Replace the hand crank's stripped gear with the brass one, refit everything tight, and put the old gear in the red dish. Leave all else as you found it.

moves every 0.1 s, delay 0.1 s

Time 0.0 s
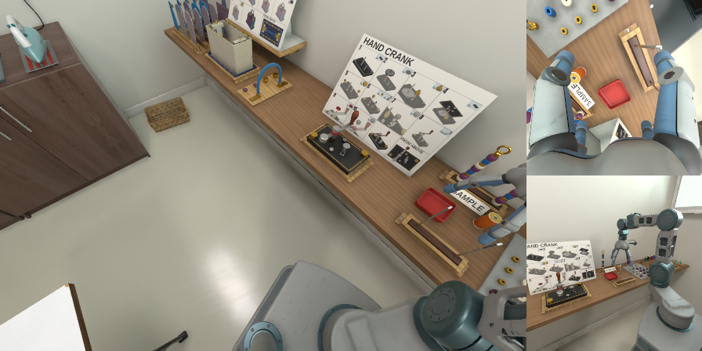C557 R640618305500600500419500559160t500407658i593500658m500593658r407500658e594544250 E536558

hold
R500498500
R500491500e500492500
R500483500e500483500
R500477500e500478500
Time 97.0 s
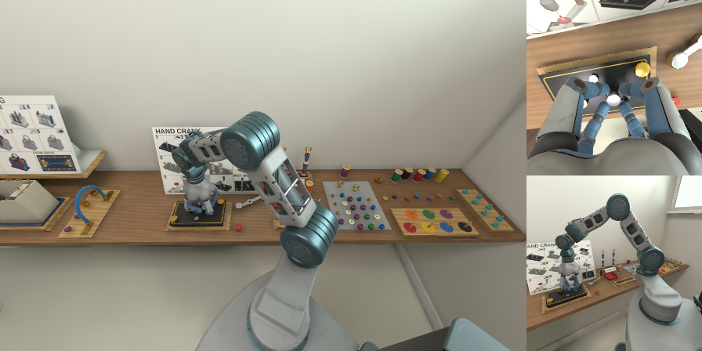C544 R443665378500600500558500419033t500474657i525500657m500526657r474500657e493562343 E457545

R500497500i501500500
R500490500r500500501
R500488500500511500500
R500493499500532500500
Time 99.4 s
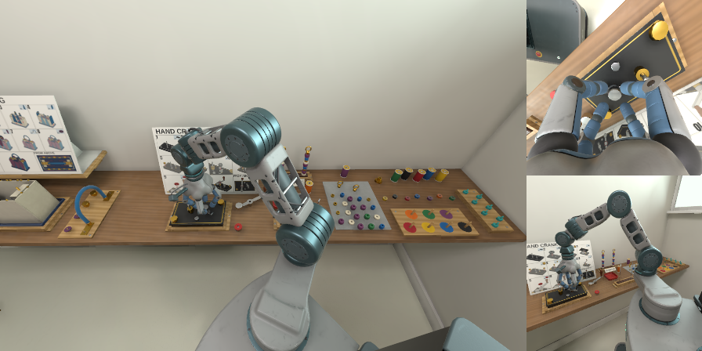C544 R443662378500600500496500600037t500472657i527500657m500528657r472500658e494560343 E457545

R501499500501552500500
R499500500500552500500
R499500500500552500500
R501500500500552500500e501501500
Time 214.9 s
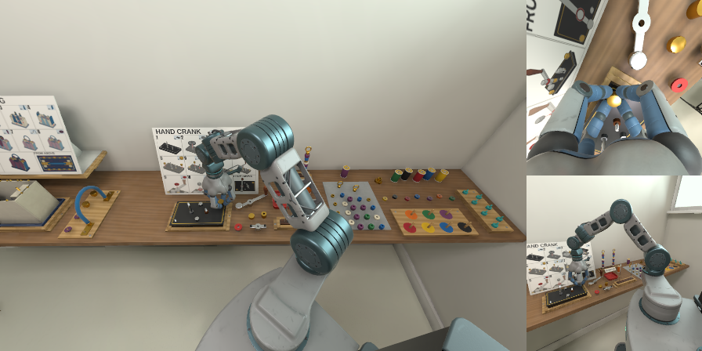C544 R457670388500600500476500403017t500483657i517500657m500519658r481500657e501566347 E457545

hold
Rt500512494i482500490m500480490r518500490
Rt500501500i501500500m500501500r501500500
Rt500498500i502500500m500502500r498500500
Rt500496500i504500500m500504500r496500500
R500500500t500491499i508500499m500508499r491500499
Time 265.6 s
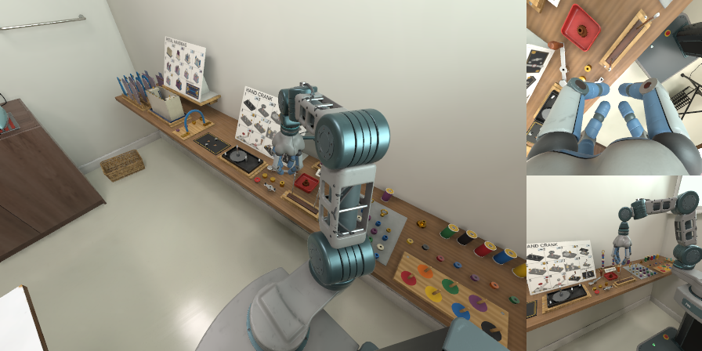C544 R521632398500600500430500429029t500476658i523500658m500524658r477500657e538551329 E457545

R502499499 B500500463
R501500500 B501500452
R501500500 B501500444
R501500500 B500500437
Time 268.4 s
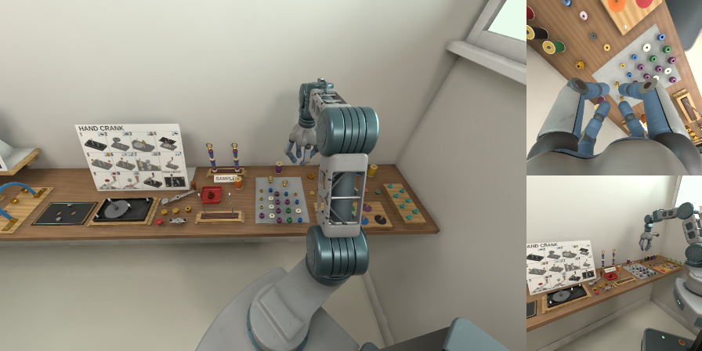C544 R540635416499600502400500494029t500476658i523500658m500524658r477500657e541557344 E457545

R534521534502540501500e512523531
R532526531502536501500
R527530525502530500500
R519532519502522500500
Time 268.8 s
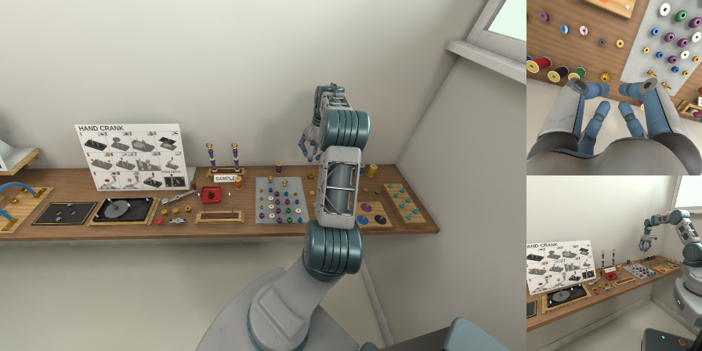C544 R555643430499600504414498550029t500476658i523500658m500524658r477500657e545566357 E457545

R510529512501514500500
R506523506501507500500
R502516503
R500510500501501500500
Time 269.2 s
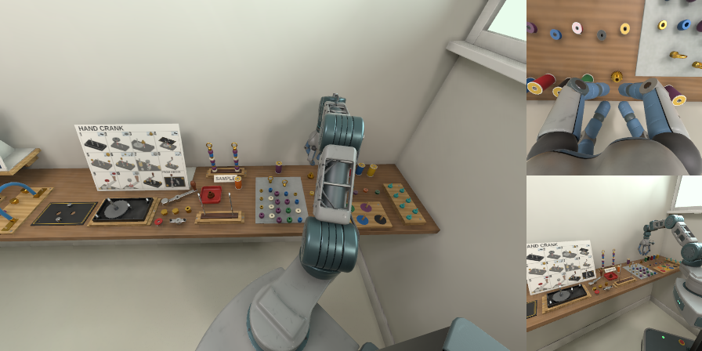C544 R561655436500600505428497569029t500476658i523500658m500524658r477500657e548573364 E457545

R500505500
hold
hold
hold
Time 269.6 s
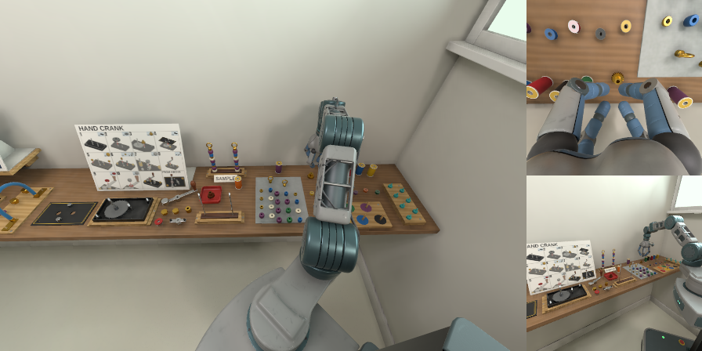C544 R561658436500600505429496570029t500476658i523500658m500524658r477500657e548573364 E457545

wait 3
R497509500498500500500
R495519500497500500500
R494525500496500500500
R495525500497500500500
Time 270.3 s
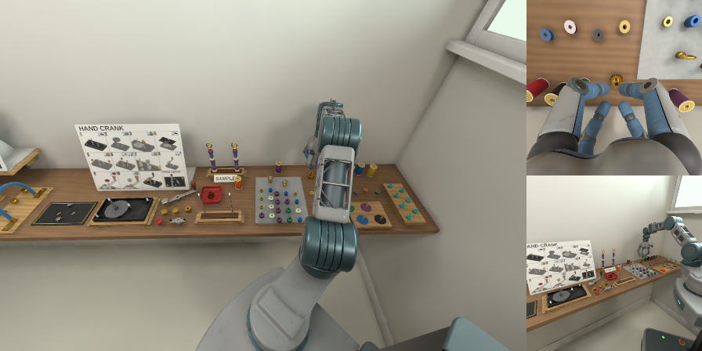C544 R560661436500600504429497570029t500476658i523500658m500524658r477500657e547575367 E457545

R497524500
R499522500
R500517499
R500511500
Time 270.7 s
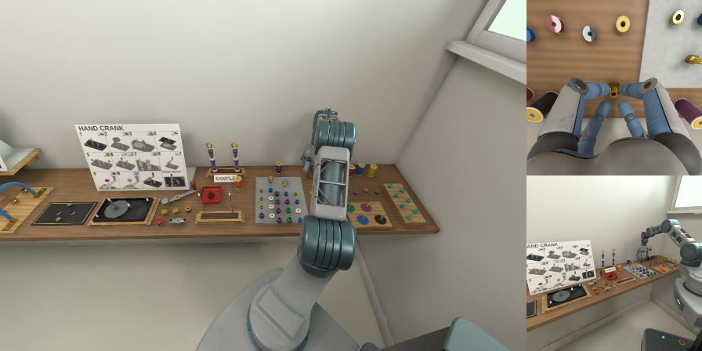C544 R559673436500600500429500570029t500476658i523500658m500524658r477500657e547580370 E457545

R500506500
hold
hold
hold
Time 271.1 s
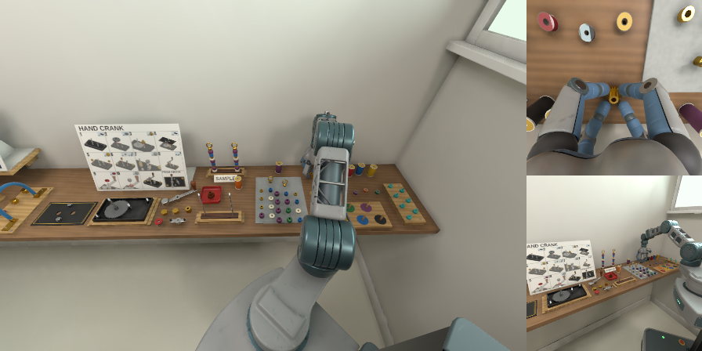C544 R559676436500600500429499570029t500476658i523500658m500524658r477500657e547581371 E457545

Rt500505500i495500500m500494500r505500500
hold
Rt500505500i495500500m500494500r505500500
Rt500505500i495500500m500494500r505500500
Rt500505500i495500500m500494500r505500500
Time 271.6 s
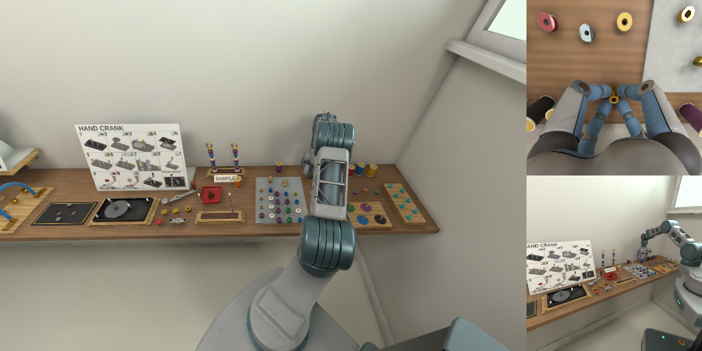C544 R559676436500600500429499570018t500481658i519500658m500519658r481500657e547581371 E457545

Rt500506500i495500500m500494500r505500500
Rt500501499i499500499m500498499r501500499
Rt500506496i491500495m500490494r509500495
Rt500512493i482500490m500482489r517500490
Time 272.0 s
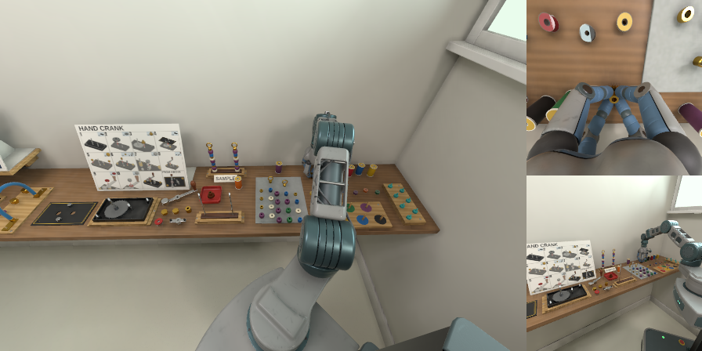C544 R559676436500600501429499570011t500484659i516500658m500515659r484500658e547581371 E457545

Rt500516492i477500487m500477486r522500487
Rt500515492i478500487
Ri479500487
hold
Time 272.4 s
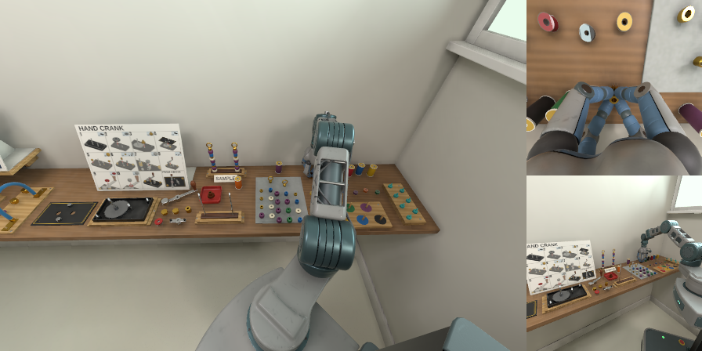C544 R559676436500600500429499570009t500486657i514500657m500514657r486500657e547581371 E457545

hold
R499488500
R499475499e501492493
R499462496
R499454492
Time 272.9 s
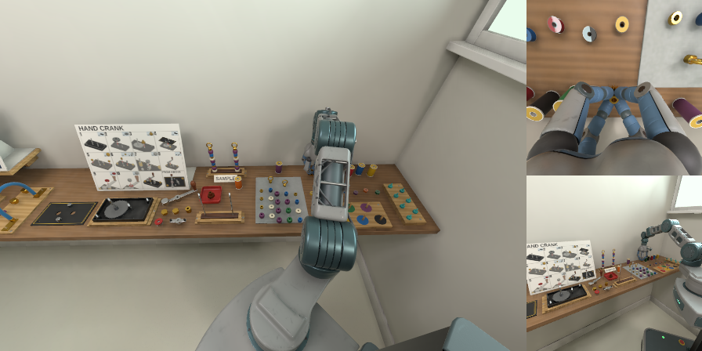C544 R558669436500600501429499570009t500486657i514500657m500514657r486500657e547579369 E457545

R497451486499500500500
R495451480
R494454472
R492459466
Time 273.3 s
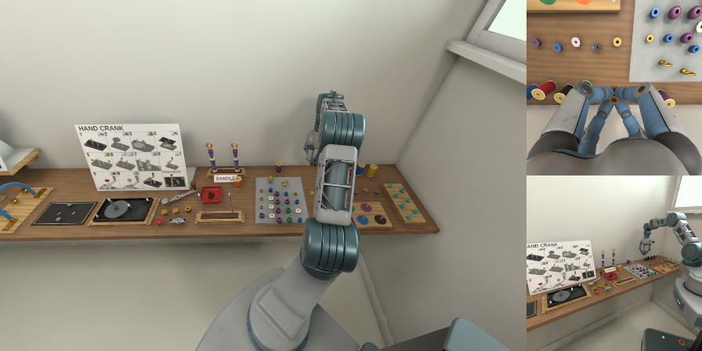C544 R557648429500600501429500570009t500486657i514500657m500514657r486500657e546569361 E457545

R490466459
R489472456
R490480456
R491487459
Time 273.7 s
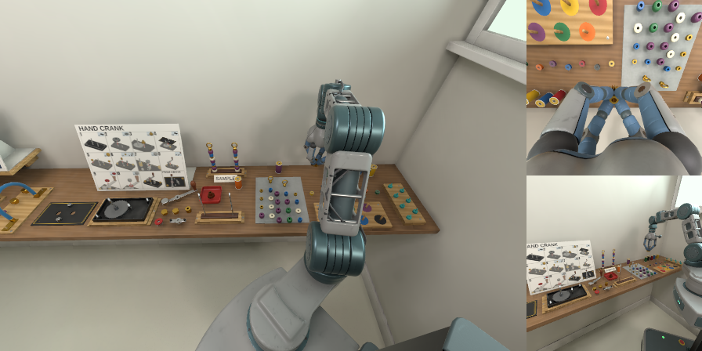C544 R553635412500600501428499570009t500486657i514500657m500514657r486500657e544556343 E457545

R492493466e502490468
R494496474e503494476
R497498486
hold
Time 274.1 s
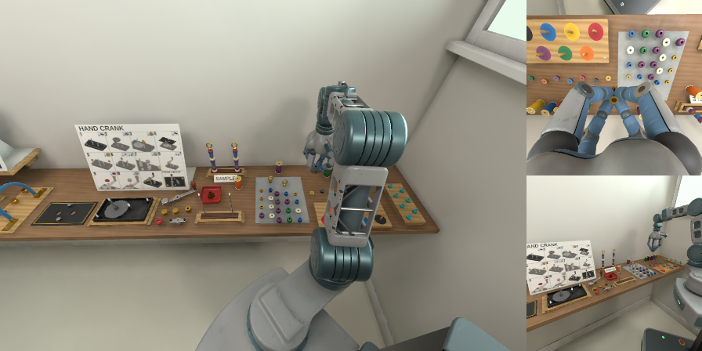C544 R550632399500600501429500570009t500486657i514500657m500514657r486500657e544551329 E457545

R499501500
hold
hold
B500500505
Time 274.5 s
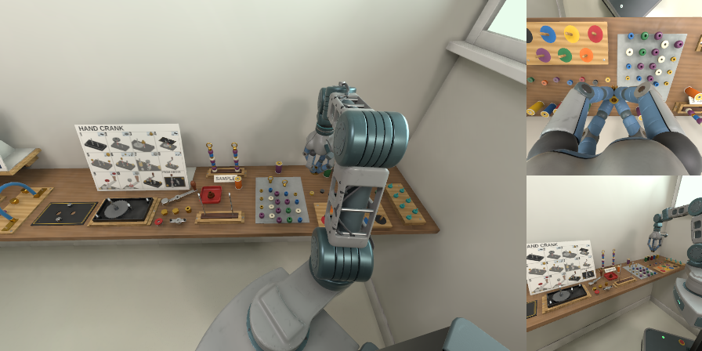C544 R550632398500600500429500570009t500486657i514500657m500514657r486500657e544551328 E457545

B500500516
B500500530
R498499500 B500500542
B500500551
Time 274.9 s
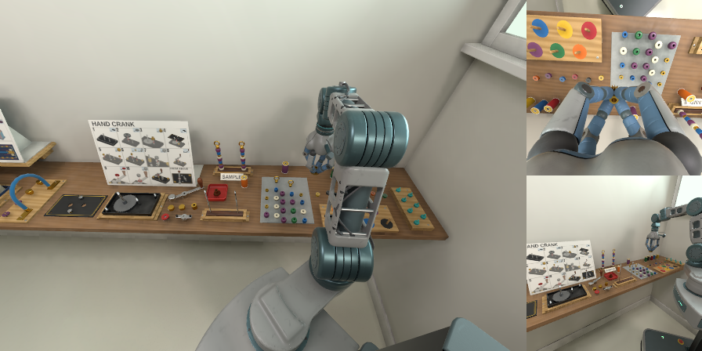C544 R550632398500600500429500570009t500486657i514500657m500514657r486500657e545551328 E457545

R498500500500499500500 B500500559
B500500565
B500500570
B500500574
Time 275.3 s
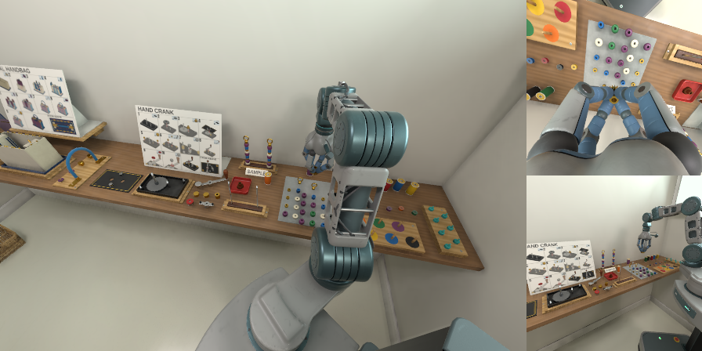C544 R549632398500600500428500569009t500486657i514500657m500514657r486500657e544551328 E457545

B500500576
B500500575
B500500572
B500500567
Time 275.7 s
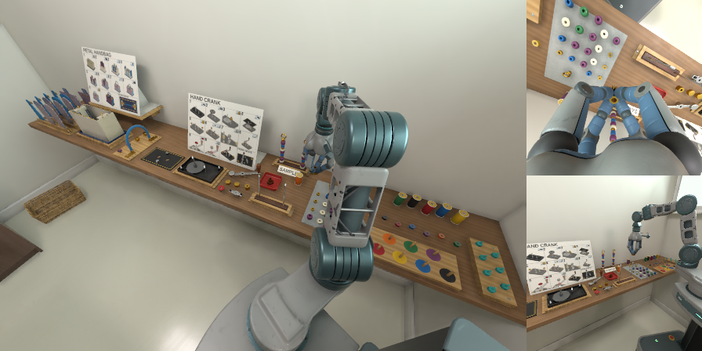C544 R549632398500600500428500569009t500486657i514500657m500514657r486500657e546551328 E457545

B500500561
B500500554
B500500545
B500500533
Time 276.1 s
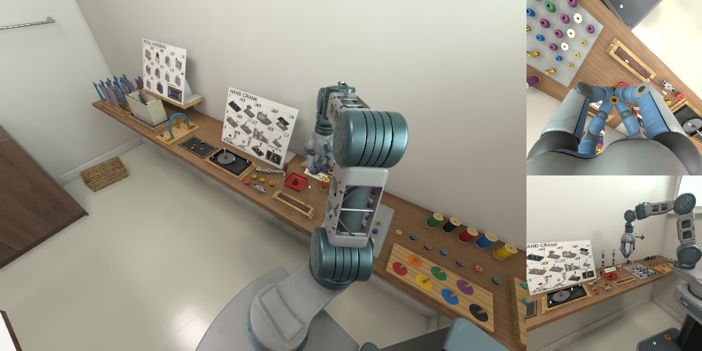C544 R549632398500600500428500569009t500486657i514500657m500514657r486500657e545551328 E457545

R501499500 B500500522
B500500510
R502500500 B504500502
B513500499
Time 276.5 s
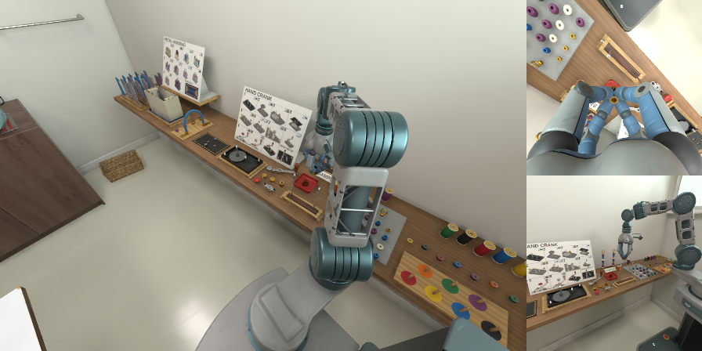C544 R549632399500600500428500569009t500486657i514500657m500514657r486500657e544551328 E457545

B524500499
B535500500
B544500500
B552500501
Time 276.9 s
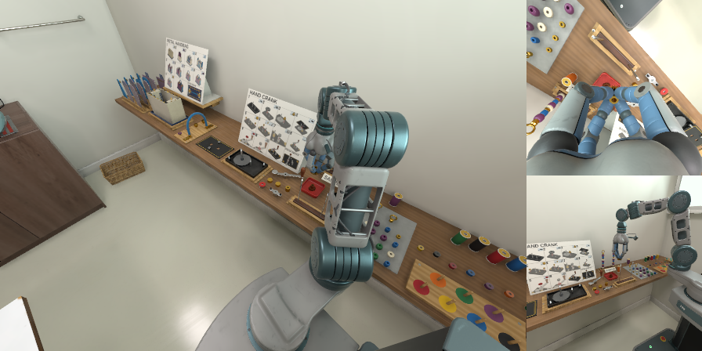C544 R550632399500600500428500569009t500486657i514500657m500514657r486500657e546551327 E457545

B558500501
B562500501
B563500500
B563500500
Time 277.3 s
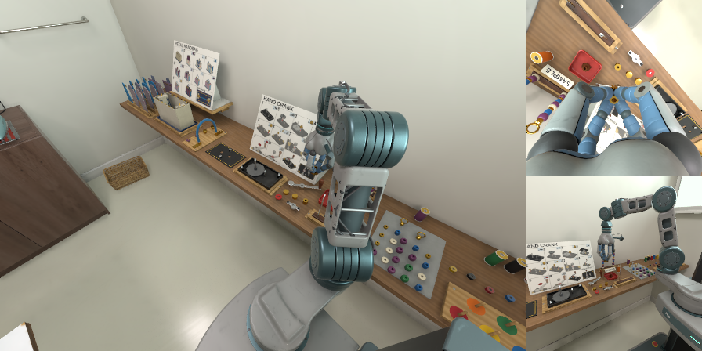C544 R550632399500600500428500569009t500486657i514500657m500514657r486500657e547551326 E457545

B561500501
B556500501
B549500501
B540500500
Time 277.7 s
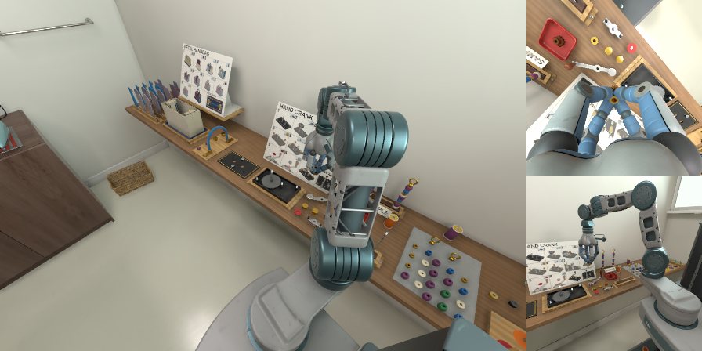C544 R550632398500600500428500569009t500486657i514500657m500514657r486500657e547551326 E457545

R500499499 B530500500
B519500500
B509500500
B502500495
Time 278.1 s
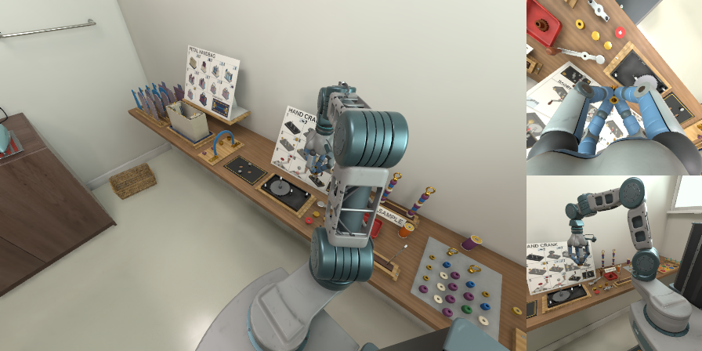C544 R550632398500600500428500569009t500486657i514500657m500514657r486500657e545551328 E457545

B499500484
B499500471
R501500500500501500500 B500500460
R501500500 B500500451
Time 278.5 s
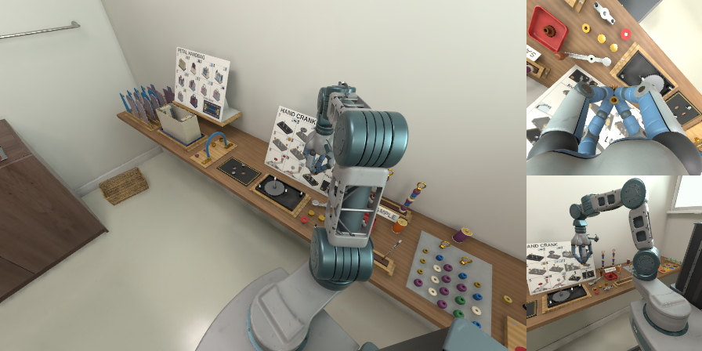C544 R549632399500600500428500569009t500486657i514500657m500514657r486500657e543551329 E457545

B500500443
R501499499 B500500436
B500500430
Rt500514492m499477486r520500488 B500500426
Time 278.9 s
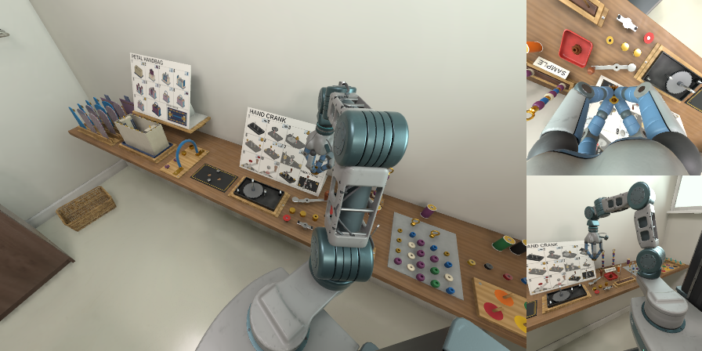C544 R550632398500600500429500570009t500486657i514500657m500514657r486500657e543551329 E457545

R501500500 B500500424
B500500424
B500500427
B500500431
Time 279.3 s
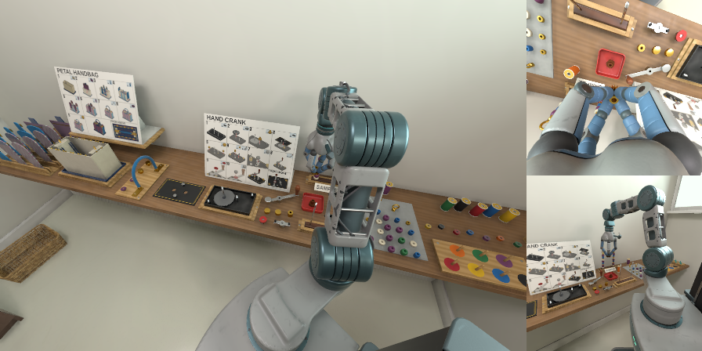C544 R550632398500600500429500570009t500486657i514500657m500514657r486500657e543551329 E457545

B500500436
B500500443
R499500500 B500500452
B500500463
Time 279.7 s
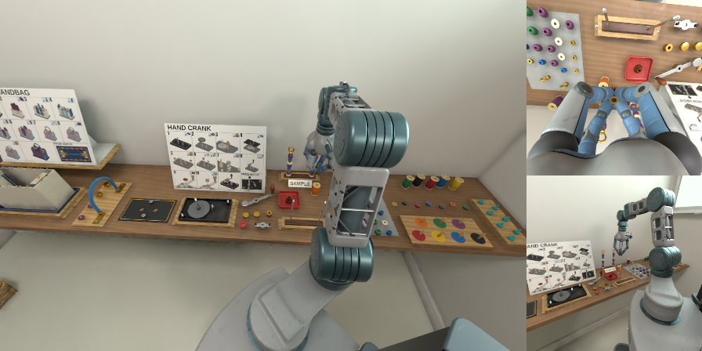C544 R550632398500600500429500570009t500486657i514500657m500514657r486500657e545551328 E457545

B500500474
R499499500 B500500485
R498499500
hold
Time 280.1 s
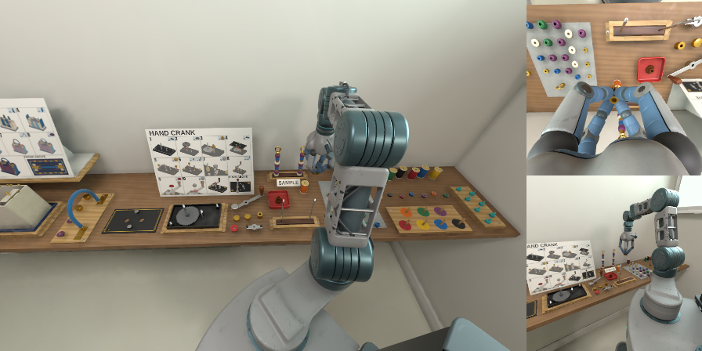C544 R550632398500600500429500570009t500486657i514500657m500514657r486500657e544551328 E457545

hold
R500500500
hold
hold
R488500498
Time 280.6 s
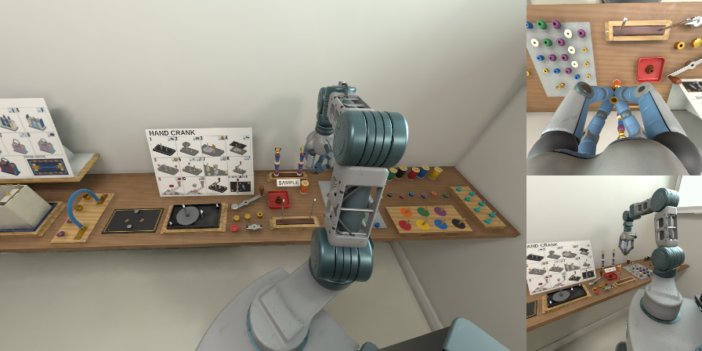C544 R549632398500600500429500570009t500486657i514500657m500514657r486500657e544551328 E457545

R475500495
R462500493
R455500492
R450500491
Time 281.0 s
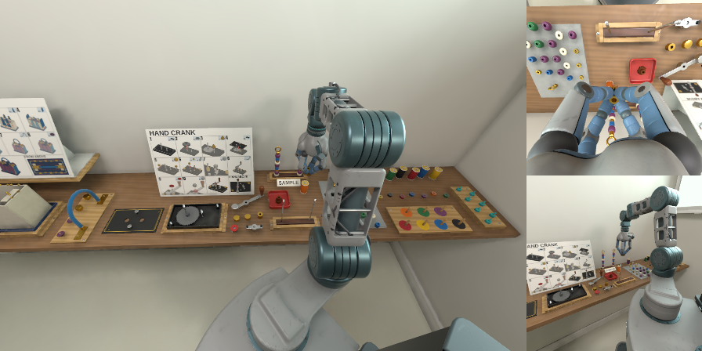C544 R542632397500600500429500570009t500486657i514500657m500514657r486500657e541550327 E457545

R448501490
R448501490
R448502490
R447502491
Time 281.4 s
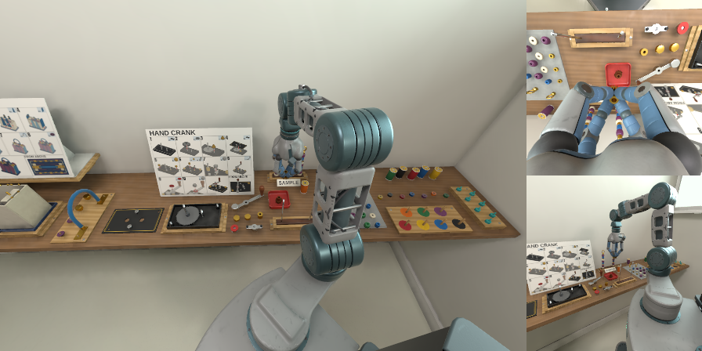C544 R518632393500600500429500570009t500486657i514500657m500514657r486500657e535548325 E457545

R447502491500499500500
R448503490
R448503490
R448504491
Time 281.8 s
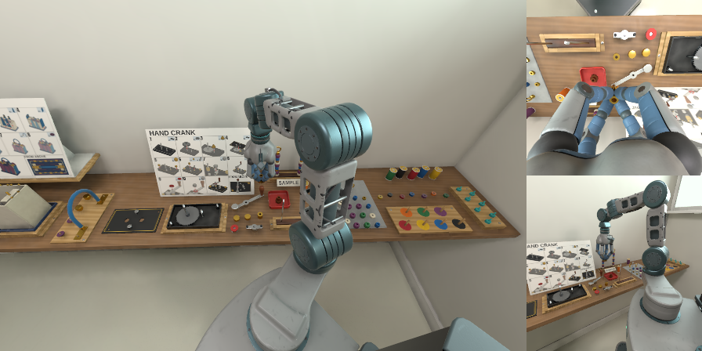C544 R496633389501600500428500570009t500486657i514500657m500514657r486500657e527548327 E457545

R447504491
R448505490e478504512
R448506490500499501500
R449507490
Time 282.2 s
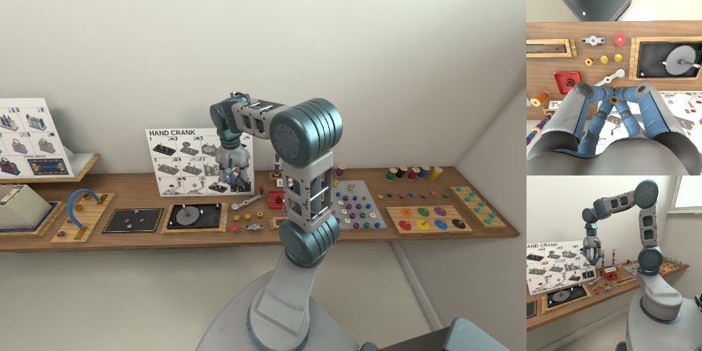C544 R473635385501600500428501570009t500486657i514500657m500514657r486500657e517549332 E457545

R448509491
R452511491m499476485
R457512492
R465513494
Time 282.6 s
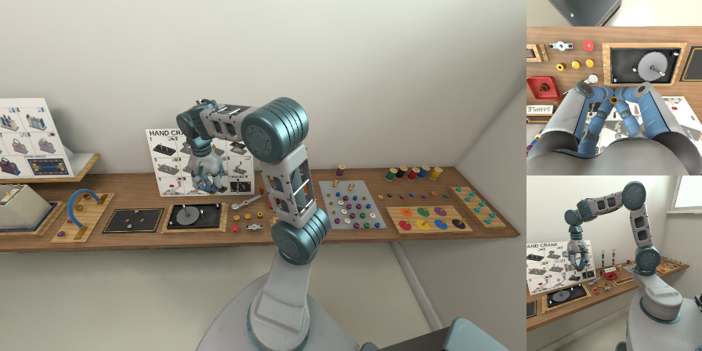C544 R451639381501600500428500569009t500486657i514500657m500514657r486500657e504552337 E457545

R473514495
R485512497
R494510499
R498506500
